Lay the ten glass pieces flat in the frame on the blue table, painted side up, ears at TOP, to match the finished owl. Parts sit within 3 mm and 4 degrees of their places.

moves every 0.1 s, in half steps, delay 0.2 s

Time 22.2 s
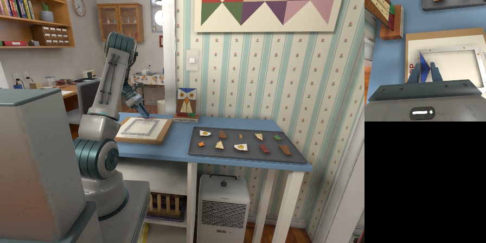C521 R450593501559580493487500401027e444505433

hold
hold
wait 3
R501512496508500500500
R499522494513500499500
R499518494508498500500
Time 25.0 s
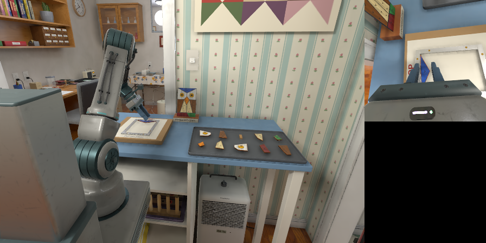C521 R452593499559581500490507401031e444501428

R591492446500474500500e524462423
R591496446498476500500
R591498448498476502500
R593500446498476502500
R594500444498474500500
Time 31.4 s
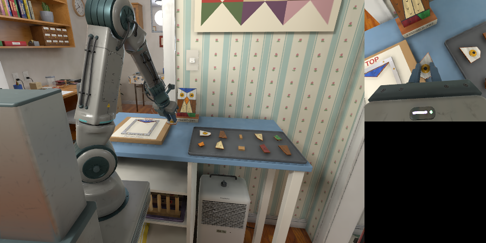C521 R480590484528582549587500451023e451485389

R401508540
R418512538502498500500
R438518532
R465520519500498502500
R484518509
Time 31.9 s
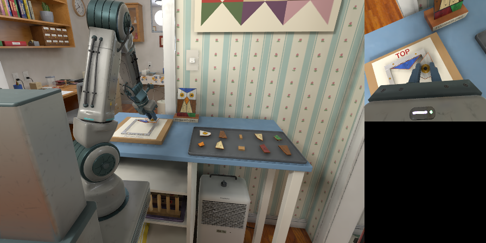C521 R457592493527582550588500452023e449486396

R496510501
hold
hold
hold
hold
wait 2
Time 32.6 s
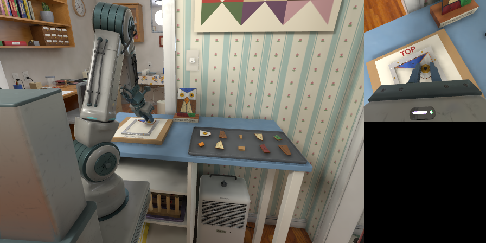C521 R454595494526583550588501453023e450488401

R500504500500500498500
R500508500
R500512500
R502512500
R502508502
R503502505
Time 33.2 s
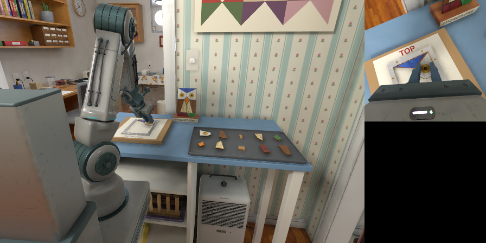C521 R454597494527582550588500453023e450488403

hold
hold
hold
R500500500500500500510
R500500500500500500504
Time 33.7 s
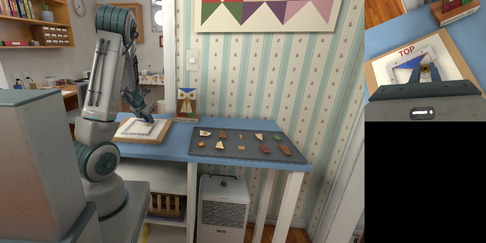C521 R455597495527582550588500453023e450489404

hold
hold
hold
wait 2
R502486498
R509472498
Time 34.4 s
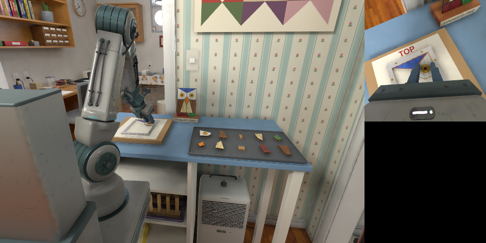C521 R455597495527582550588500453027e450489404

R533468489
R562472478500498500507
R586480469
R600488464500496500500
R606494463
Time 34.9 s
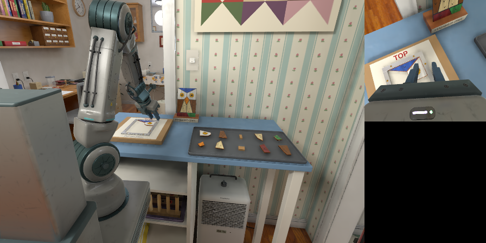C521 R464591492526582550589500454034e450486397

R606498463500498502500
R606500463498498502500
R608500464498496500500
R608500464
R606502461500496500500
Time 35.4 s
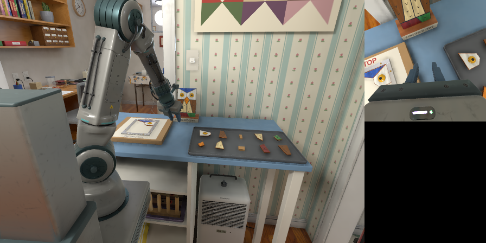C521 R492590482525583550590500456034e458486388

R606506463
R602512464500498500500
R584522471
R562526478500498498500
R533526489
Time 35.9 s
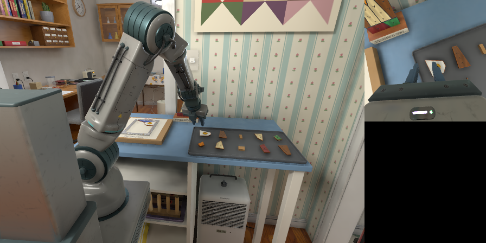C521 R522593472523583551591500458034e482494375

R511522494
R502512498498500500500
hold
R500500500500500500500
hold
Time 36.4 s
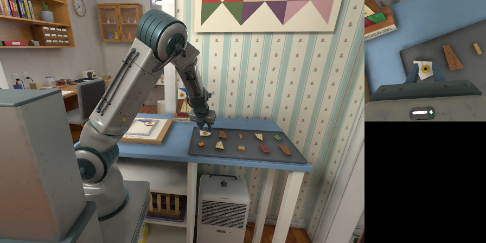C521 R527597470523583550591499459034e486497375

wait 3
R500508500
R500516500
R500518502
R500512500
hold
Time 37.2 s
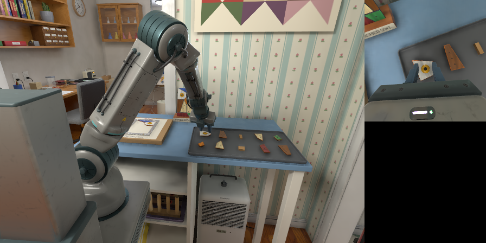C521 R527600470523583551591499459034e486497377

hold
R500500500500500500484
hold
hold
hold
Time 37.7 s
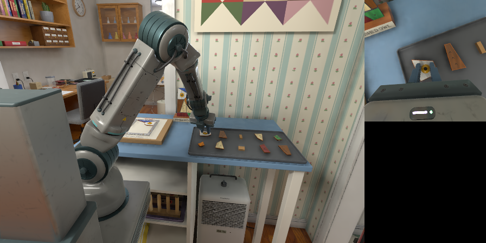C521 R527600470523583551591499459023e487497377

R500500500500500500492
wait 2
R498488500
R494474501
R476462507
R452458516500502500500
R428464523
R410476528500502500500
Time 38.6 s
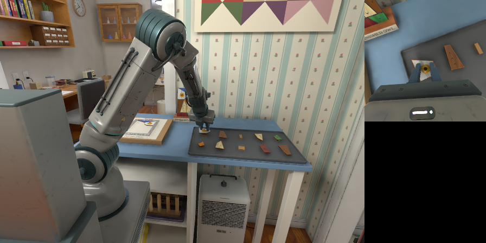C521 R525596471523583551591500459023e484495375

R404488531
R404494531500502500500
R404498529
R404500529500502500500
R404500531
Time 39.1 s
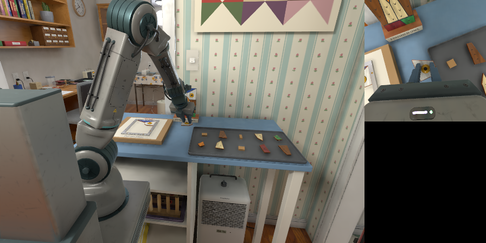C521 R501590478524583550590499457023e466487383

R402500530500502502500
R402500528
R404500531500502500500
R404502531
R404502531500502500500
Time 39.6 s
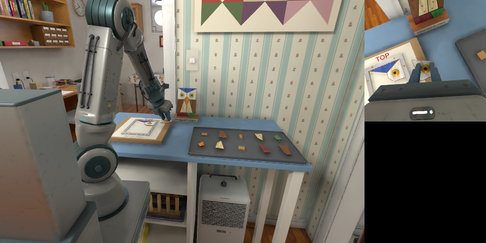C521 R475590486524583550590500456023e451485390

R404504531500502500500
R406508529500502500500
R421512526500502500500
R441516518
R465518511
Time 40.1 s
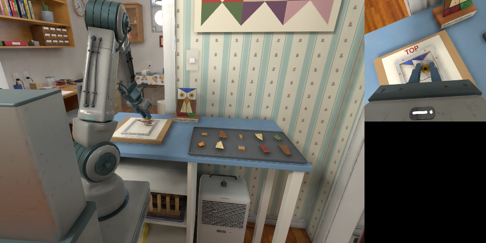C521 R449591494526583549589500454023e446486399

R485518503
R496510501
R500504500e507502506
Re508502502
hold
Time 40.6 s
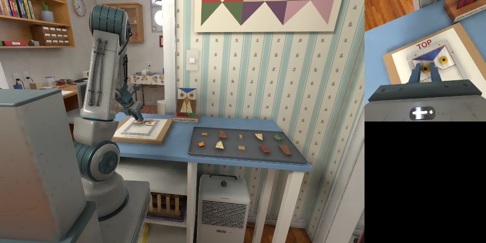C521 R440595497526583549589500453023e446488405

hold
hold
hold
R500504500
R500508500
R500510500
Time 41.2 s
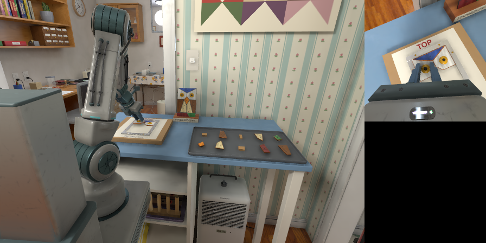C521 R440595497526583549589500453023e447489405

R500510500500502500500
R500508502
R499504504
hold
hold
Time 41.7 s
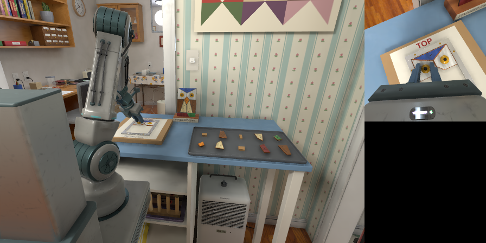C521 R440597497526583549588500453023e447490408

hold
R500498500500500500510
R500498500500500500504
hold
hold
hold
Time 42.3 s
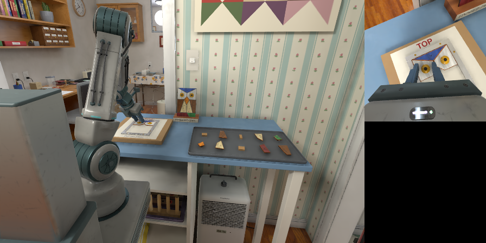C521 R440597497526583549588500453027e447490408

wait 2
R502488498500502500500
R505474495500506500500
R522470484500514500500
R543474472500524500531
R562482460500530500500
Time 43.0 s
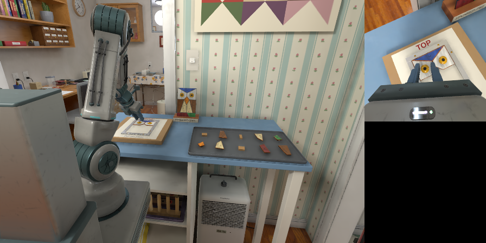C521 R442593496529583548586500448027e446488404

R572488452498536502500
R574494450498538502500
R574496450500538500500
R574498448500536500500
R574500448498536502500
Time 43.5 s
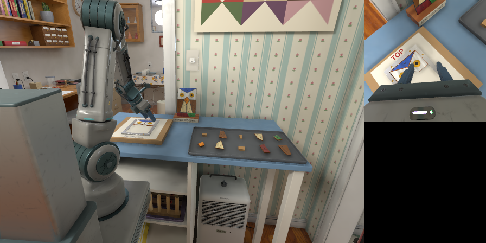C521 R458590485540584537567500426058e445485397

R574500448498538502500
R574500448498538500500
R572500448500538500500
R572500448500538500500
R572500450500536500500
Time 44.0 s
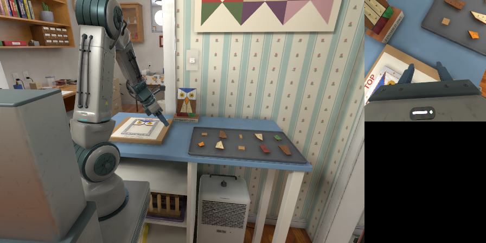C521 R481590469550584519534501406058e445484392

R574498450500536502500
R572500448500538502500
R572502448500538500500
R572502448498536500500
R572504448500536500500
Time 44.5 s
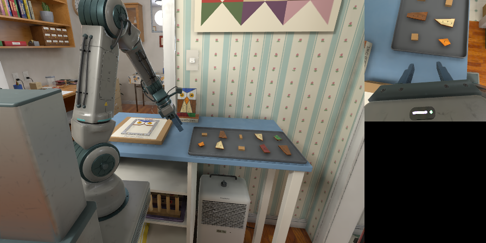C521 R500590455553585501500501400058e449485391

R570512448500538500500e537508508
R567518453500536502500
R555524463500530502500
R536528473500524500500
R518524483500516498500
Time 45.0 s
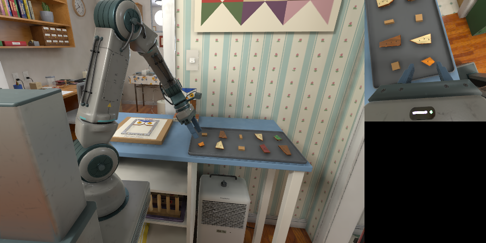C521 R517593443549586485470501405058e456486393

R508520493500508500500
R500510498
R500504502
hold
R500500500
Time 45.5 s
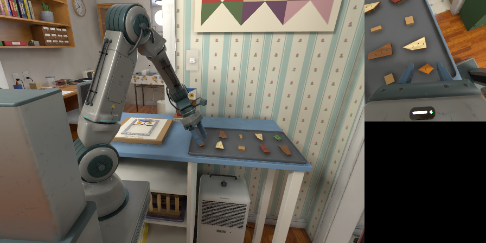C521 R521598441547586480460501408058e461489396

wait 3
R500508500
R500516500
R500518500500498500500
R500512500
hold
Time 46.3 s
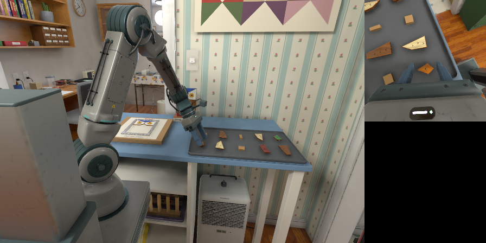C521 R521600441547586480460501408058e463489397

hold
R500500500500500500485
hold
hold
hold
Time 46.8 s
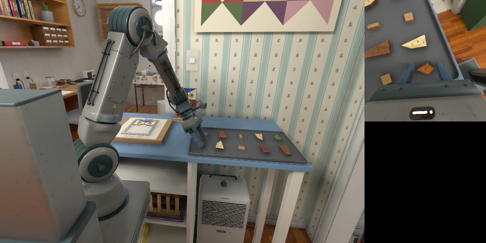C521 R521601441548586481461501408048e463490398

R500500500500500500494
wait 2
R500490502500496500500
R498478502500490500500
R493470505500478500500
R487468512500464500500
R475470519500454500500
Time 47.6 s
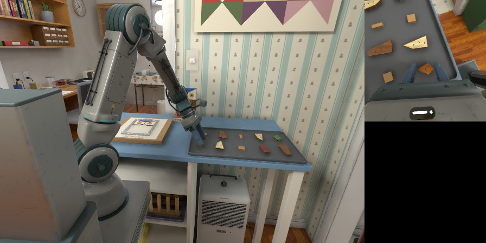C521 R521599441549586483466501406048e461489396

R468472526500448500500
R467480540500444502500
R472486553500444502500
R475490558502444500500
R473492560502444500500
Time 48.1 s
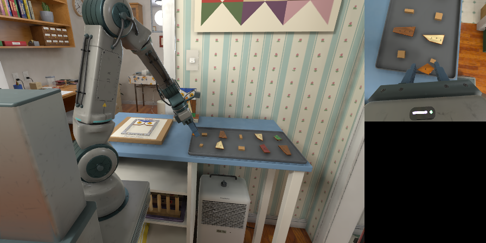C521 R513592449551586506512500401048e451484388

R469494557500444500500
R468498555500446500500
R465498548502446500500
R462500543502444502500
R459500538500442500500
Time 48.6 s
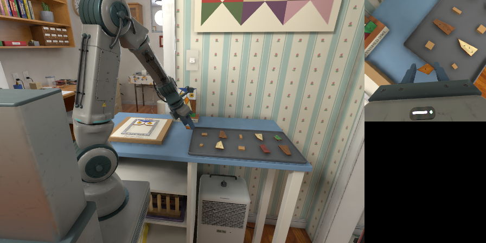C521 R505590464541586531560500420048e450484386

R456500536500444500500
R451500528500444500500e542506476
R450500524502444502500e565512465
R447500519502442502500e585520457
R441498516502442500500e600532452
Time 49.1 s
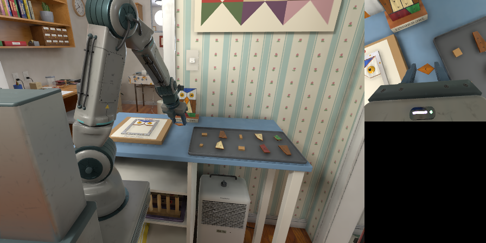C521 R493590473521586547592499461047e456484383

R439498509500444500500e613546450
R436500505500444500500e618558456
R434500500500444500500
R433500498500444500500
R434502500500444502500
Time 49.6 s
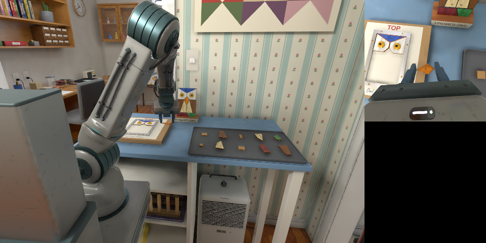C521 R477590476494586551599499513047e482494371

R439502507500444502500
R446504515500444500500
R448504522500444500500
R452504525500444502500
R454504525500444502500e540564570
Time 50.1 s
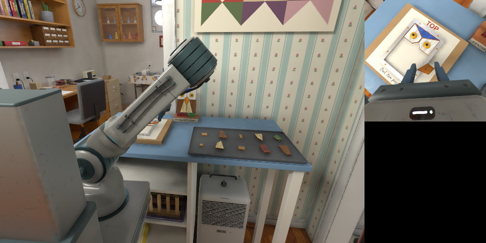C521 R461590478470586541579499561047e504511373

R452506523500444500500e527558575
R452510523500446500500
R461512520500452500500
R468512516500460500500
R475512511500468500500
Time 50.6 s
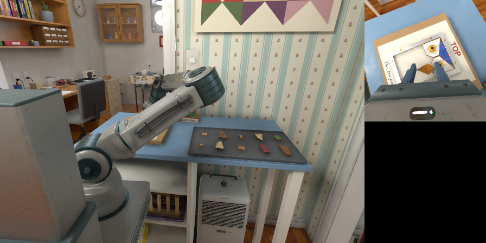C521 R448592484453586520538500592047e514529392

R484514507500474500500
R491514502500484500500
R496512501500492500500
hold
hold
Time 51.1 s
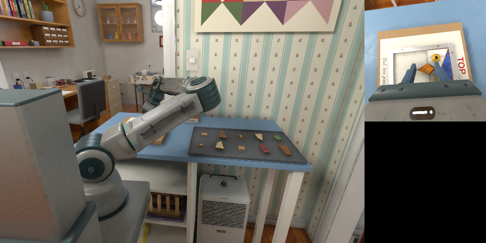C521 R443596486449586508515500599047e515539405

hold
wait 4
R500504498507500497500
R500508498511498496500
R500510498508500500500
R498510502504500501500
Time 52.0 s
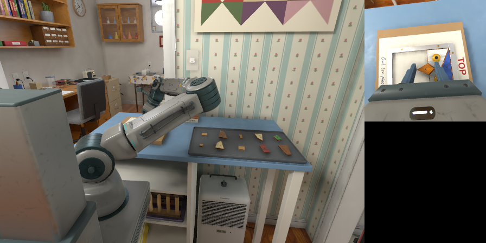C521 R443596487450586509514498599047e515539404

hold
hold
R500500498
hold
R500500500500500500510
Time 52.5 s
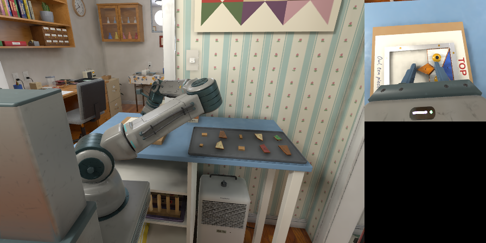C521 R443598486450586512514494599047e516539403

R500500500500500500504
hold
R500500500
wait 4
R502486500500502500500
R509472498500508500500
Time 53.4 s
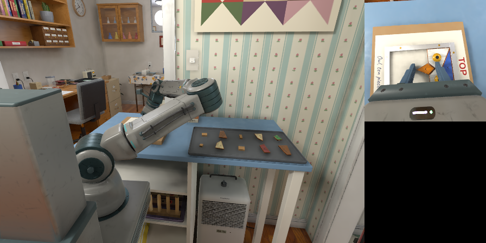C521 R443598486450586512514494599051e516539403

R533466491500522500500
R561470480500536502536
R586478471500546502500
R601486468502552502500
R605492467501554504500
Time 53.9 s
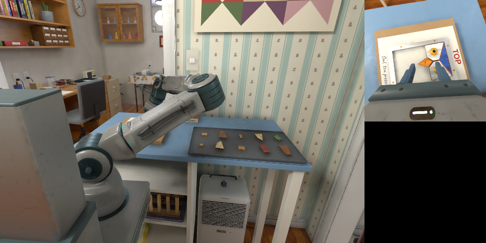C521 R450592484452586520529494595066e517534394

R608498466499556504500
R609500466500556502500e479464408
R610500464500556502500e471464414
R610500462502556502500e467466423
R610500464502556502500
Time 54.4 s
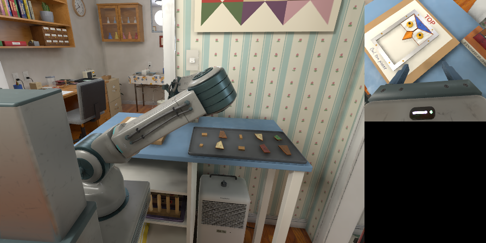C521 R479590475466584542572495569087e515526366

R610500464502556500500
R610500464502556500500
R613500461502556500500
R613500461502556500500
R613500461502556500500e457454501
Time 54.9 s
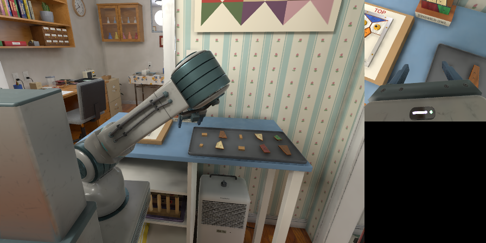C521 R509590465490583555597496523087e506517349

R611500460502556500500
R613498461502558500500
R613500461502558500500
R611500460502558498500
R611500460500556498500
